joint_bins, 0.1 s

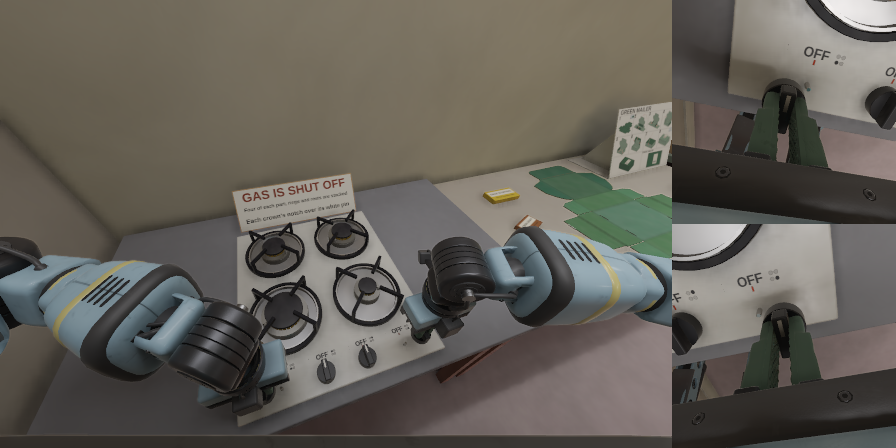R joints 96 47 -91 129 -105 88 -116, 360 -177 73, 0 -1 -100, 30 -95 1, 11. L joints 98 37 -100 143 70 -88 125, 261 128 71, 0 0 -100, 30 -95 0, 11. Torso joints 452. Base. Head 0 44. Camera 169 0 551, 73 0 -69, 0 -100 0

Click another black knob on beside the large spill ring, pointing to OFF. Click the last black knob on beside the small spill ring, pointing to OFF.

127 125 128 128 127 128 130 0 128 125 128 125 128 128 128 1 128 128 128 128 128 128
